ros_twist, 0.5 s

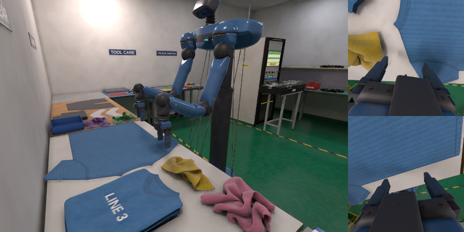R 525 -148 872, 0 0 -100, 0 -100 0, 94. L 523 322 871, 0 0 -100, 0 -100 0, 94. Base. Camera 831 1125 1278, -40 -87 -29, -91 42 -1

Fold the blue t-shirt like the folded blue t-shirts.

right_twist: {linear: {x: 0.000, y: 0.000, z: 0.000}, angular: {x: 0.00, y: 0.00, z: 0.00}}
right_gripper: {position: 0.094}
left_twist: {linear: {x: 0.000, y: 0.000, z: 0.000}, angular: {x: 0.00, y: 0.00, z: 0.00}}
left_gripper: {position: 0.094}
cmd_vel: {linear: {x: -0.131, y: -0.141}, angular: {z: 0.193}}
